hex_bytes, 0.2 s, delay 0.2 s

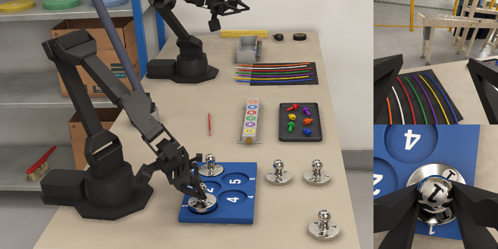R -23 720 1140, 49 87 1, 3 0 -100, 26. L 179 519 2138, 80 14 -58, -57 -9 -82, 66. Camera 777, -3 42 91, 100 8 0

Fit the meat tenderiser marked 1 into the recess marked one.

7D780084D7FF8007F8C3D800800800800800800000
